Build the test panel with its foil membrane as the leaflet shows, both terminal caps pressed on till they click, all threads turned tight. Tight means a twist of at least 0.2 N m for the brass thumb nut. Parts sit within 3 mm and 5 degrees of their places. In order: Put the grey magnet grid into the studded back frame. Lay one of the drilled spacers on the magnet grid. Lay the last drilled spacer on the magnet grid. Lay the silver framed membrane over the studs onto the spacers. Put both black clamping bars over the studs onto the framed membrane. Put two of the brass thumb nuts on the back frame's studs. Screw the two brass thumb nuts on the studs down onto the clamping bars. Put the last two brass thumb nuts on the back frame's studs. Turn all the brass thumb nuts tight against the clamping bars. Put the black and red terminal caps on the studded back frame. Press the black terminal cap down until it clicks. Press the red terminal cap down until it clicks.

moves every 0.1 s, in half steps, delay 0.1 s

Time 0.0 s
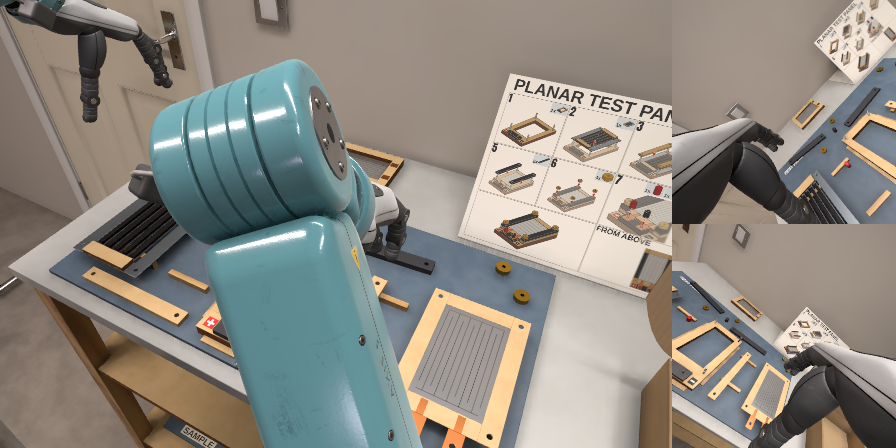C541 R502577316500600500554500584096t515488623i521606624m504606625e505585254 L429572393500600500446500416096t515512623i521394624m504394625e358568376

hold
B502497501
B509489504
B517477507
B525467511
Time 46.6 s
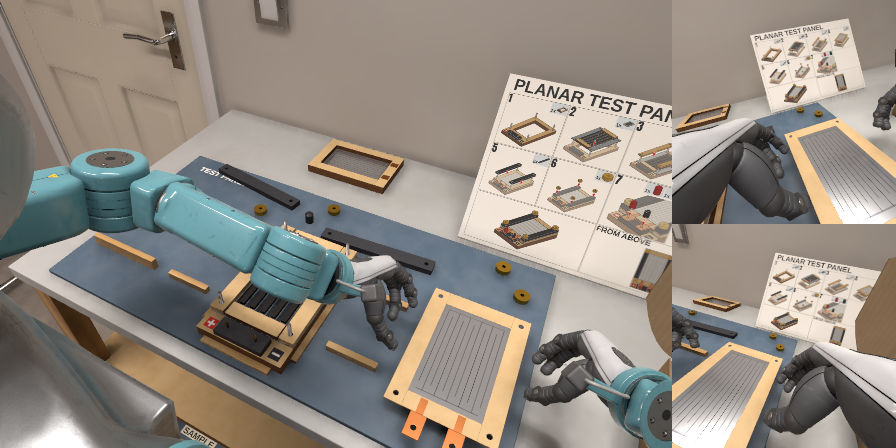C541 R564635329456587525552502585044t515512625i521577626m504566625e554576228 L521635350546586479461498408043t515492624i521415625m505453611e425595372

Ri500507500m501492497 Lm500506494
Rt500499500i500507500m501492496 Lm500506494
Rm500492496 Lm500505494
Rm500492496 Lm500505494
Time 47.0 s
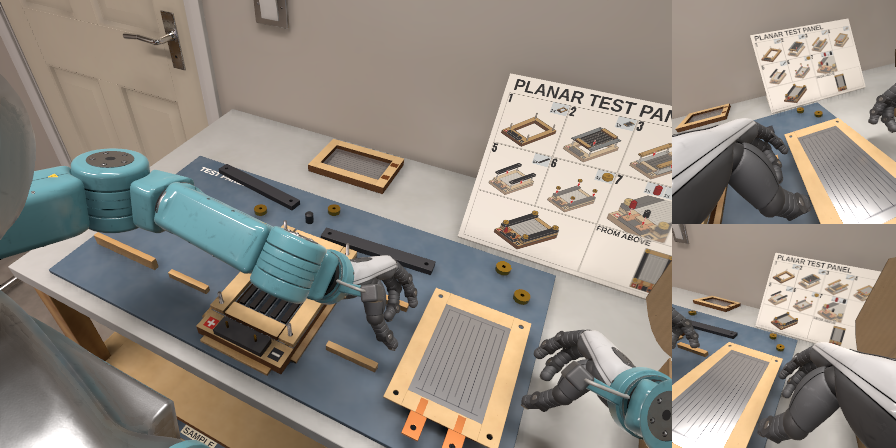C541 R564635329456587525552502585047t515508624i521584626m505556620e554576228 L521635350546586479461498408040t515492624i521415625m505461603e425595372

Rm500493495 Lm500505494
Rm500493495 Lm501504494
Rm500493495 Lm501504493
Rm500493495 Lm500504493
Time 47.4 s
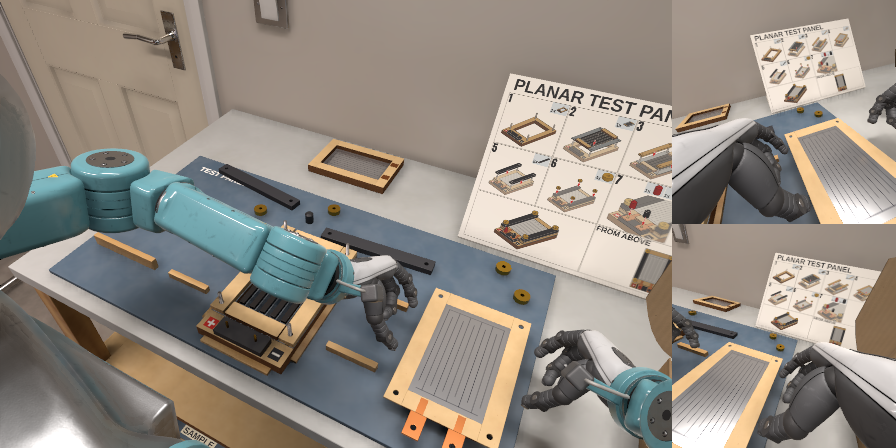C541 R564635329456587525552502585043t515508624i521585626m504547614e554576228 L521635350546586479461498408037t515492624i521415625m506466595e425595372

Rm501494495 Lm500503494
Rm500494494 Lm500502495
R500502500m501488486 L500502500m500500493
R499512502m500489487 L500510500m500499494
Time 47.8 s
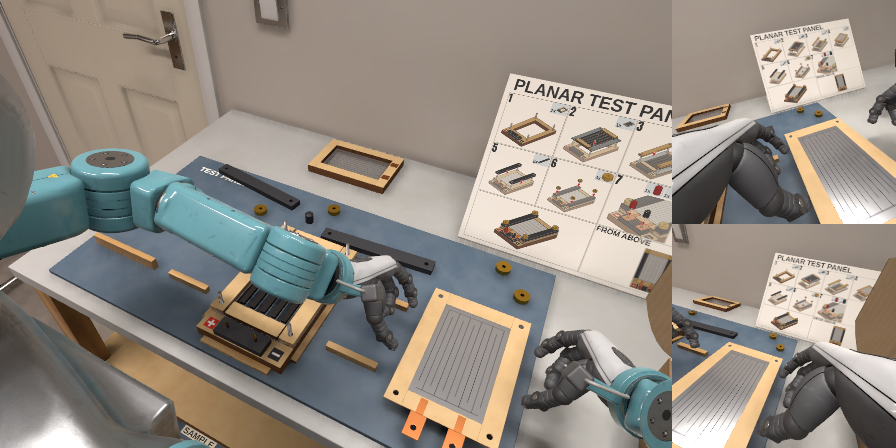C541 R564635329456587525552502585039t515508624i521585626m505539607e554576228 L521635350546586479461498408036t515492624i521415625m506469588e425595372

R497522501m500493489 L503522499m500498494
R497536501m500498492 L503534499m500498494
R497542501m500500494 L503542499m500498496
R497538501m500501494 L503538499
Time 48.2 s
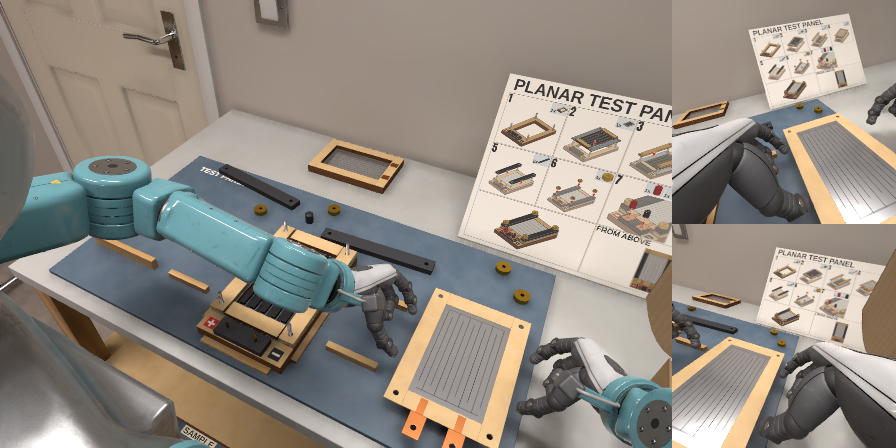C541 R563641329456587524552502585034t515508624i521585626m505530591e554578230 L522641350545586479461497408037t515492624i521415625m506466579e425599371

R497526501m500501494 L503526499
R497514503m500501494 L503514497
R495506502m500502494 L504506495
R492500503m500502495 L506502496e509492495
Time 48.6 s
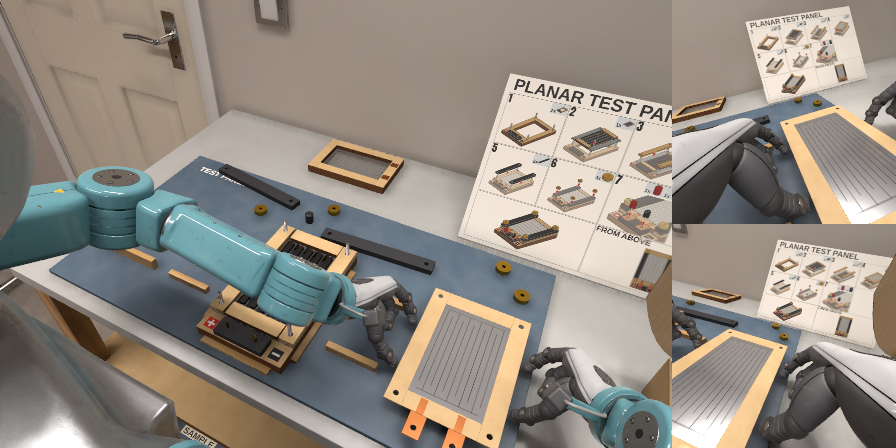C541 R562645329456587524552502585035t515508624i521585626m505531584e555578231 L522645350546586479461498408037t515492624i521415625m506466578e425601370

R491498505m500502495 L508500497e511490496
R491496505 L508494497e509494495
R494492504 L508490497t501499501
R495480502i500501499 L506480496t502499501
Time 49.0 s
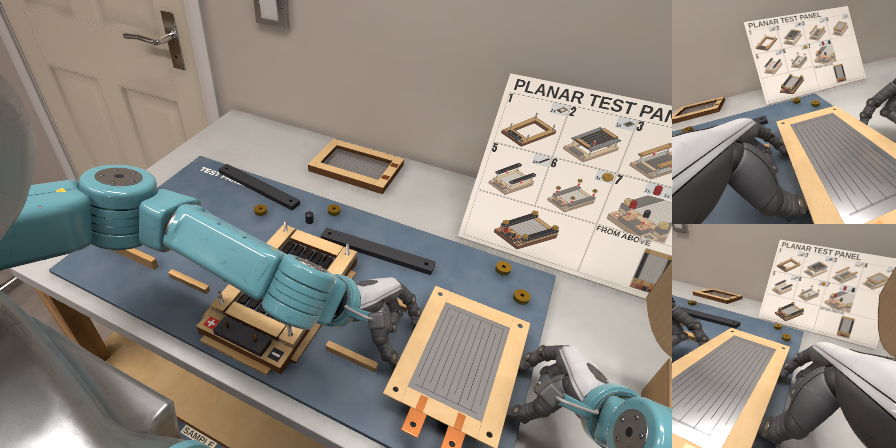C541 R561644330456587524552502585036t515508624i521585626m505534578e555578231 L524644349546586479461498408037t514492624i521415625m506466578e427600369

R495470502t501499500 L501470498i501499501
R489460506t502499500i500501499 L492460503t502499500i502499501
R479458513 L480458511
R462462522i501501500 L462462520t501500499i502501500
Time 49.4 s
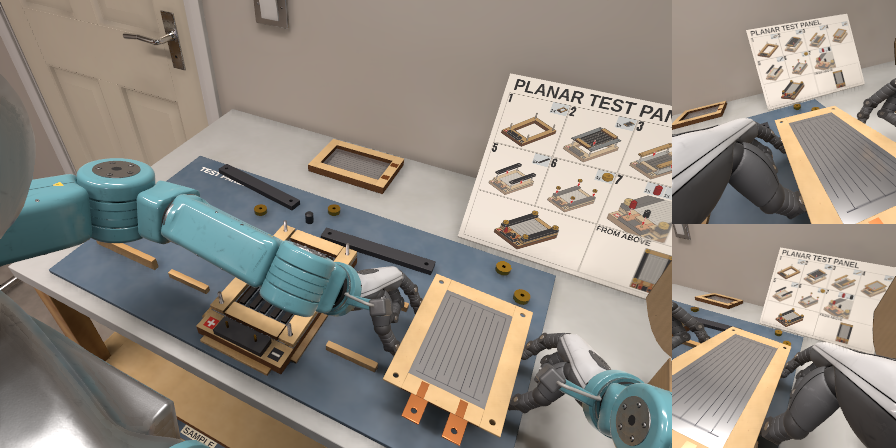C541 R559637331457587525553502585037t516508624i521586625m505534578e554577230 L522637350546586479461498408037t516491625i522413626m506466578e426597371

R442470531i502500501 L444472532t500501499i501503499e453482542
R427478540499500502500t500501499 L429480541499500502500t499501500i500503499e437484548
R418486547i501498501 L421486546i498502498e423490549
R412492550i500497501 L412492550i497500499e411496548
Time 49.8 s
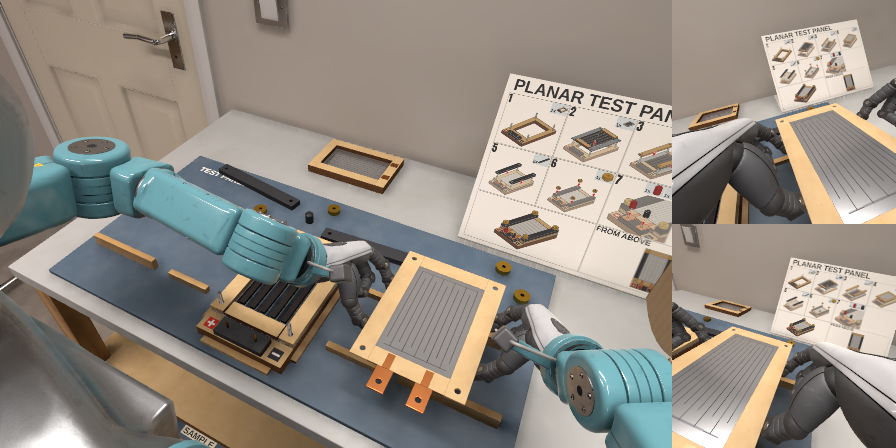C541 R545632339456587524553503585037t516508624i522586626m505534578e556579234 L509632358546586479462497408036t516492624i522417625m506466578e413594380

R407498552t499500501i499497501 L404498553i497498499e400498543
R402500553i498497500 L401502554i498496501e392498537
R401500554500500500500i498499499e514524585 L401502554i501498501e388494529
R401500554i499502498e510524596 L403502555i502500501e385492521
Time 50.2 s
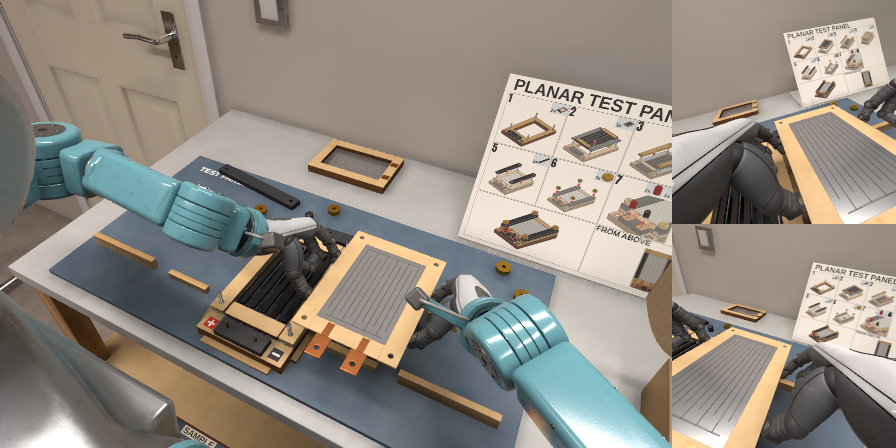C541 R525632350456587524552503585035t515508625i520583626m505534578e560584249 L489632369545586479461497408038t515492625i519413625m506466578e391594388

R403498555i500504499 L403500555e383490511
R409500551i501503500 L407502551i502502501e387490502
R416502546t501500499 L416502546i502502501e397488496
R430506539t502500499 L430506539e415490490
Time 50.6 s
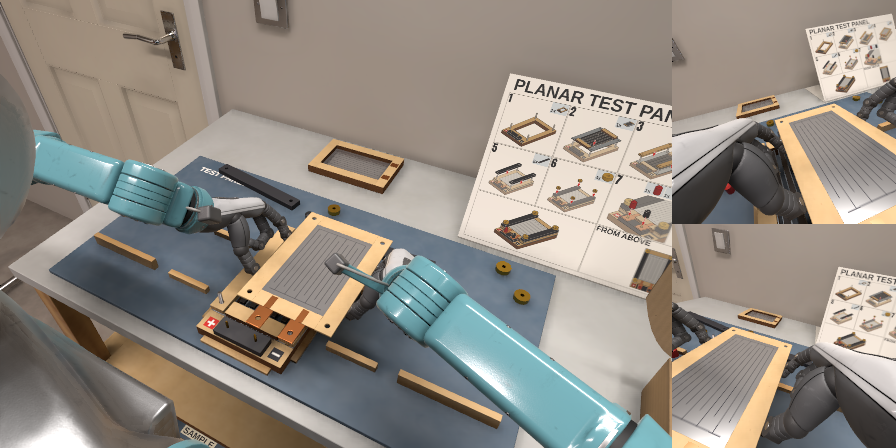C541 R508632360456587524553503585037t515508625i520586625m505534578e560589265 L472632378545586479462497408037t515492625i521414626m506466578e373592389

R445508530i501499500 L445508530i501502500e433492488
R462512520i501498501 L462512520i500501499
R475514513 L476514514i499500498
R488516508 L490514509i498498498
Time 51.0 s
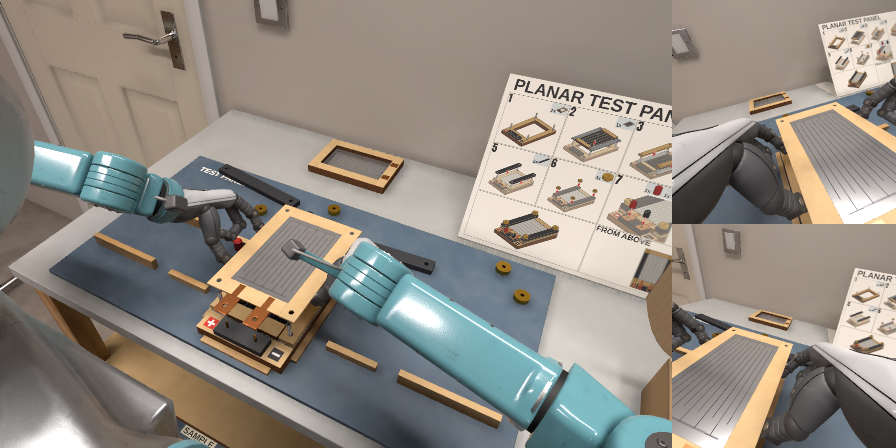C541 R497634366456587524553503585036t516508624i521585626m505534578e556594280 L461634384545587478461497408036t515492625i522416625m506466578e357591387

R497512503t499500501i500499500 L497510503i498496499
Ri500500499 L500506500
Ri499501498 Li500499501
Ri499502498 Li501501502
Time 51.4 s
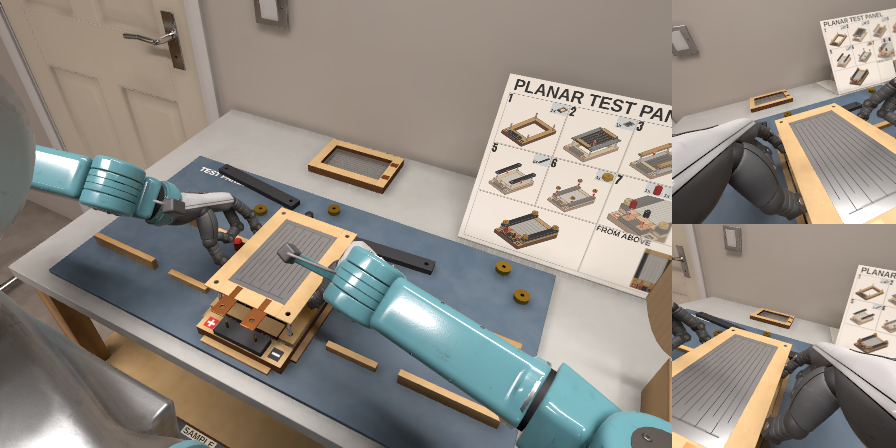C541 R496636366456587524553503585036t515508625i521584625m505534578e556595281 L460635385545587478461497408038t515492625i520413624m506466578e357592386

Ri500501500 Li501502501
hold
Li501503500
Rt501500499 Li502502500
Rt501501499i500500501
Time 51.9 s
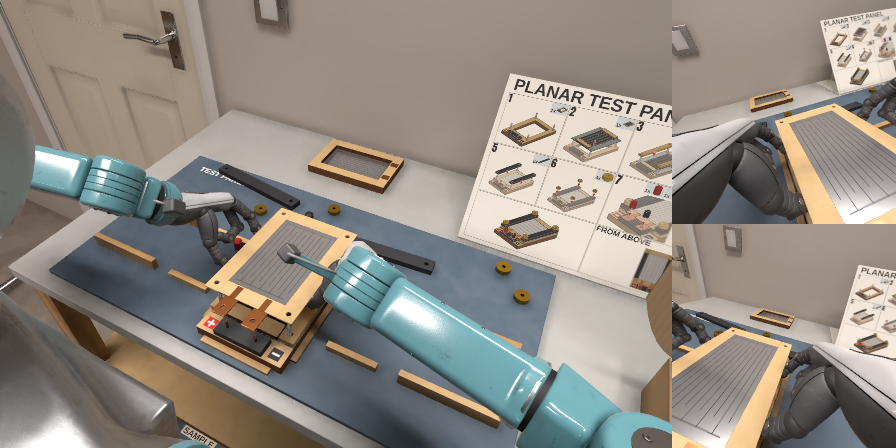C541 R496636366456587524553503585037t515508625i521586625m505534578e556595281 L460635385545587478461497408037t515492625i521415625m506466578e357592386

Rt502501499 Li501500500
Li500499500
R498500499t501500500i500499500 L500500500500502500500i498497500
Rt500499501i500499499 Li497497500
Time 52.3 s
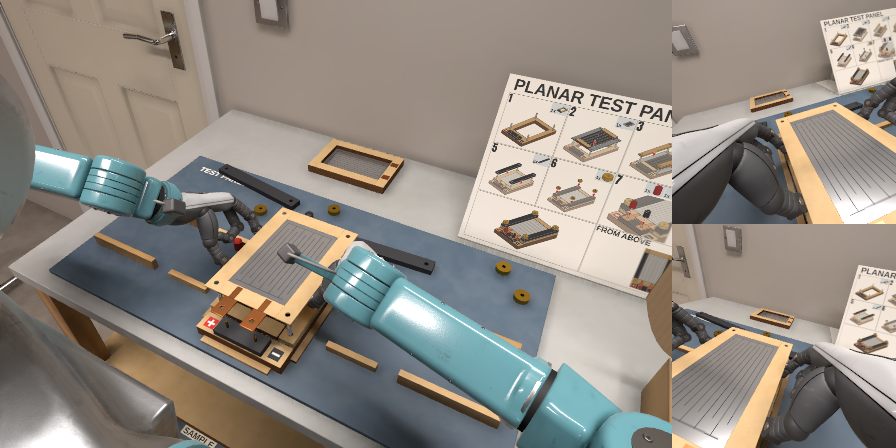C541 R496635366456587524553503585036t516509624i521586626m505534578e556595281 L460635385545587478461497408036t515492625i522416625m506466578e357592386

R498502499i501499498 L500502500i497497500
R501506498500502500500t499499501i501500499 L501506498i499500500
R501510498t499500500i500501500 L501510498i501501500
R500510500 L500510500i502502500
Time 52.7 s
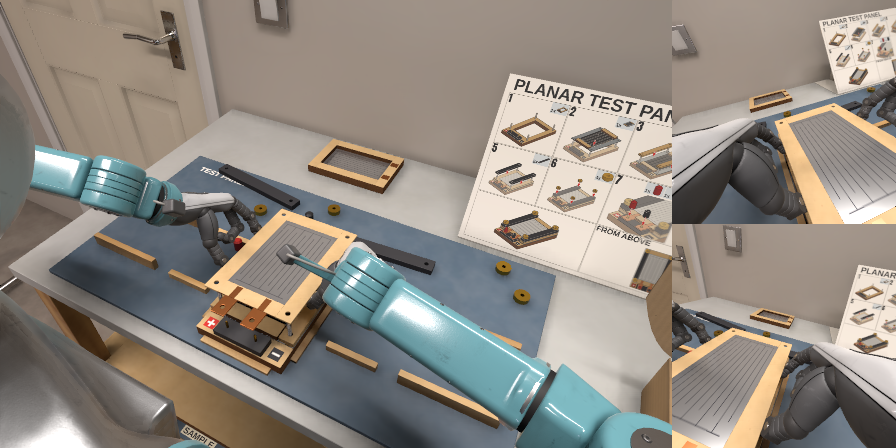C541 R496636366456587525553503585037t515508625i522585624m505534578e556596281 L460636384545587478461497408038t515492625i519413625m506466578e357592386

R500510500 L500510500
R500510500i500500501 L500512500i501502500
R500512500 L500512500i501502500
R500512500t501501500 L500510500i502502500
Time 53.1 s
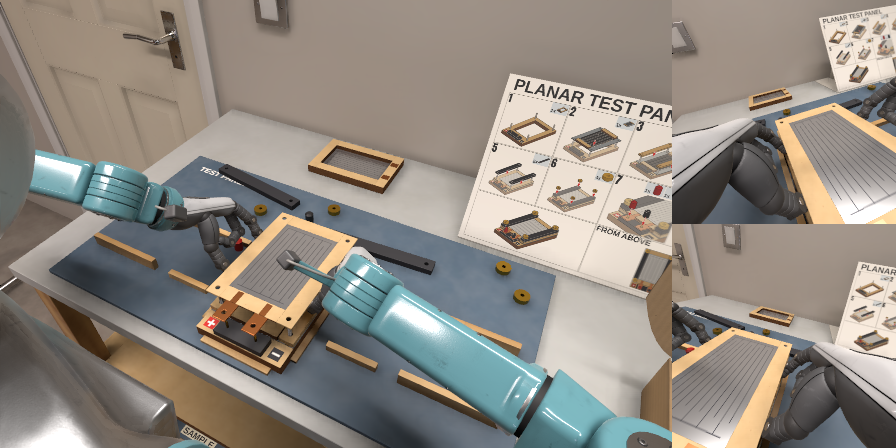C541 R496638366456587525553503585037t515508624i521586625m505534578e556597280 L460639385545587478461497408037t515492625i521415625m506466578e357593386

R500510500 L499510502
R503508499t502501500 L497510501i501500500
R505508498 L495508502i499499500
R505508498 L495508502t499500500
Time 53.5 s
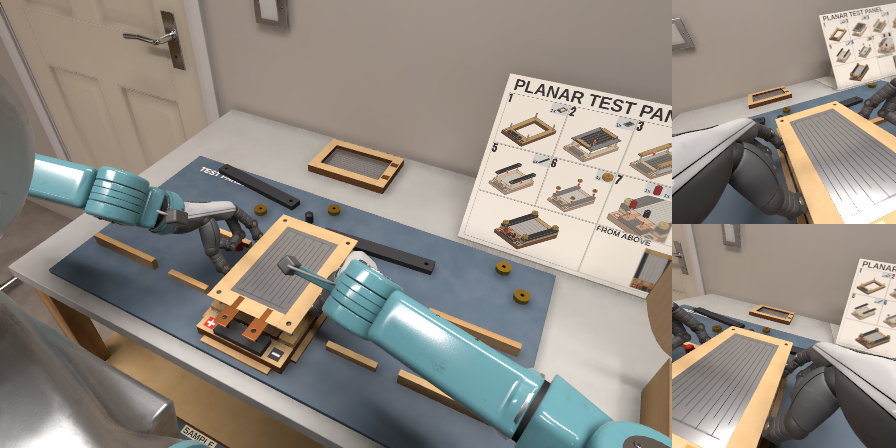C541 R496640366456587525553503585036t516508624i521586626m505534578e556598280 L460640385545586478461497408036t516492625i523416625m506466578e356594386

R505508498 L497510503t498500499
R505508498t501500500 L494510504t497500499
R506508496t501499500 L494510504t496499499
R507506494 L492506503t496498500
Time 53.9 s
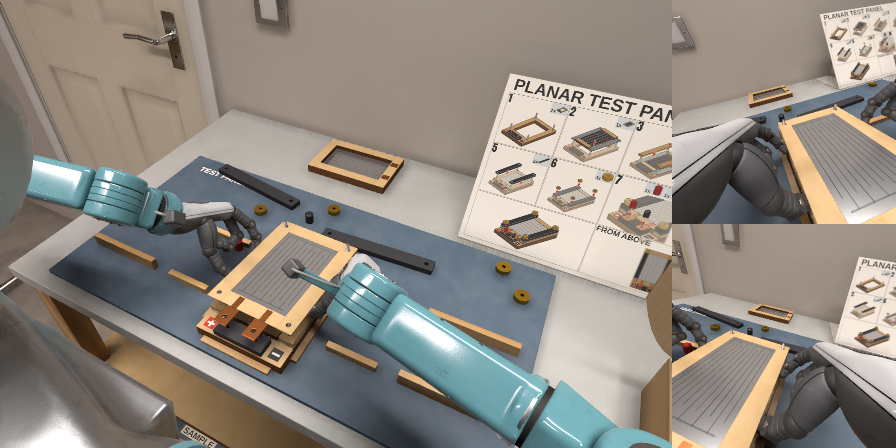C541 R497641365456586525553503585036t518508624i521585626m505534578e556598279 L459641385545586478460497408037t515492624i521415625m506466578e355594385

R509502495t499499500 L489502504i499499500
R511490494t498499500 L489492506t501500501
R511474494t496500500 L489474506t503501501
R511466494 L489466506i500501500
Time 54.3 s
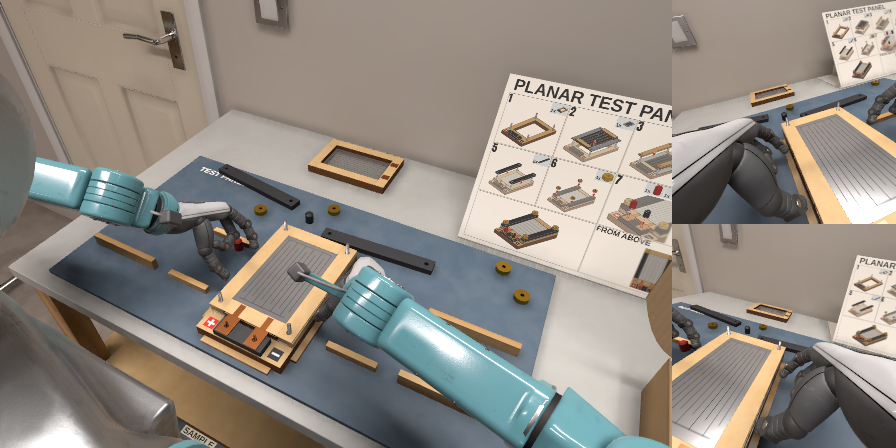C541 R500640364456587524553503585037t517507624i521585626m505534578e557596276 L457640386545587478461497408036t513491624i521414625m506466578e352593385

R508468497t498501500 L491468505
R503478497 L497478503
hold
L500498500
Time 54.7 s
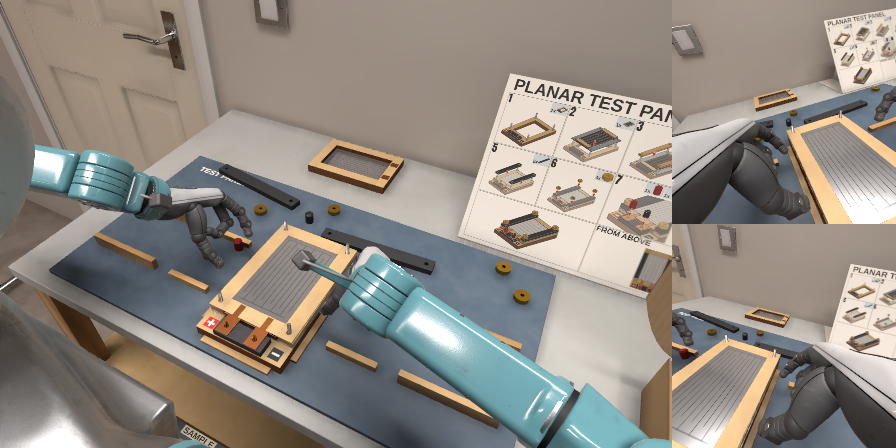C541 R501635363456587525553503585037t515508624i521585626m505534578e558594275 L455635387545587478461497408037t515492625i521415625m506466578e351591385

hold
hold
R501490503t500505500i500496500m499524539 L501490503t500496500i500506500m499476539e503486503
R503480508499498497500t500511500i500490500m499540547 L500480511502502501500t500491500i500511500m499461547
R509474528496496489500t500511500i500489500m499538536e498474534 L502472534506504507500t500490500i500510500
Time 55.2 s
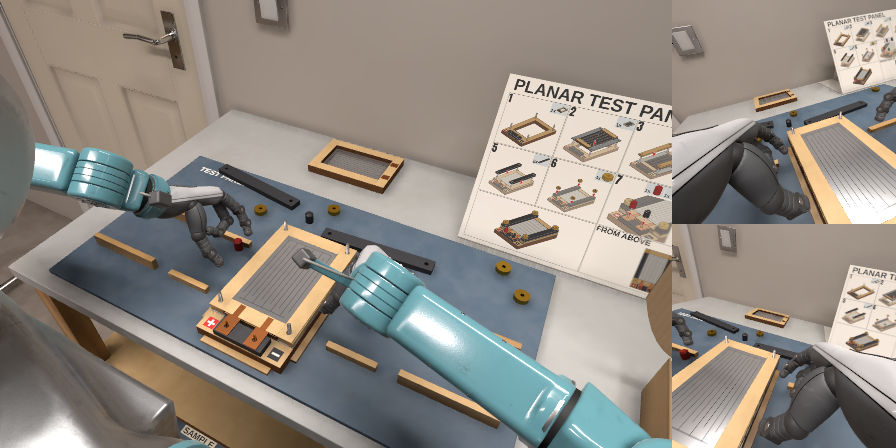C541 R501633363457587525553503585037t515511624i521583626m505542603e558593276 L455633388545587478461497408037t515490625i521418625m505458603e351588385

R518474552491494481500t501503500i500499500m499520511 L504474561509506515500t500491500i500505500
R529480578484492471500t501514498i500493499m500501501 L508482591513510521500t501499500i500502500m500495502
R537490598481488463500t500501500i500497500m500502501 L509492613515514524500t501488497i500510498m500503499
R539496609481486459500t500507499i500492499m500499500 L508496624518516528500t500496499i500502500m499500500
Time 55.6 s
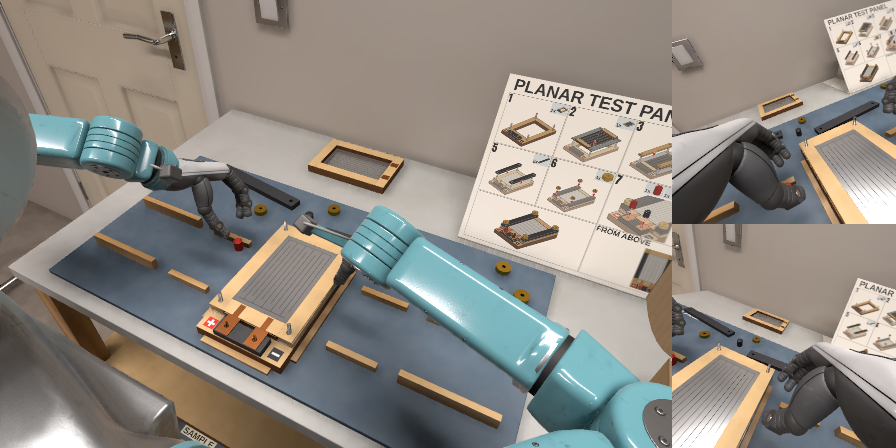C541 R506629375470594515549502587034t516523624i521574625m504570625e554586292 L456629402533593482455499411040t515481625i521426625m504428625e356583388

R538500607483488460500t500496501i500501500m500503501e444468600 L508498624518514528500t499500500i500498500m500498500e554472516
R533506589487490466500m500502500e449474580 L508498624520514529500t500504501
R525514566490492474500i500503500 L507498621521514527500
R515526540495496482500 L507506606518512523500
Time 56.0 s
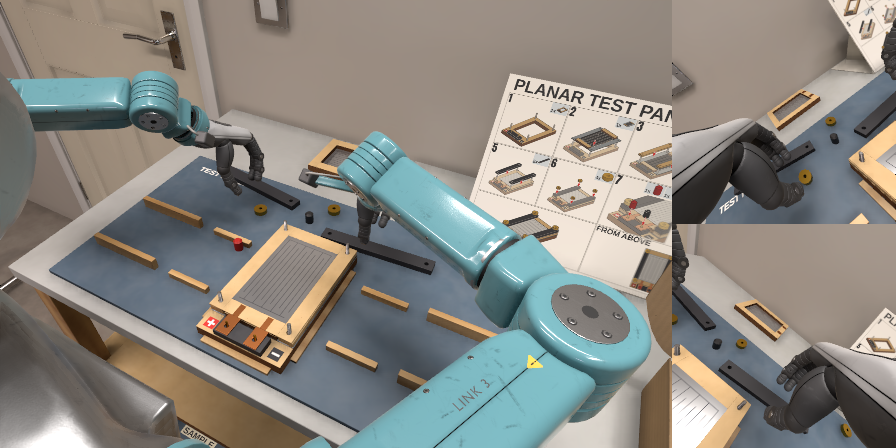C541 R514630395494600502542501591037t515521624i521573625m504573625e543581309 L457629429513599492446500416037t515479624i521427625m504427625e369578391

R507530518 L506514586513510519500t500501500
R502526505 L502524554510506513500
R502518501 L501530527
R500512500500500500500 L500530509504502502500
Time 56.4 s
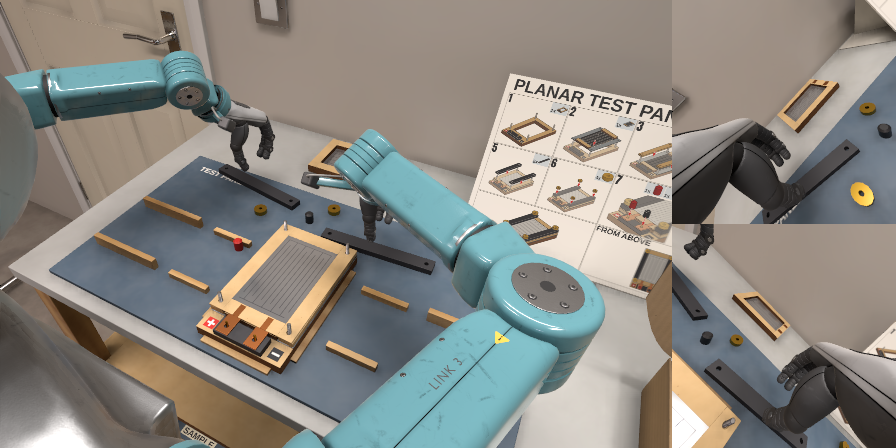C541 R516635399500600500541500591038t515520625i521574625m504573625e541584311 L458632444500600499441499419038t515479624i521426625m504427625e378580391

L499522502
L500512500
L500506500
hold
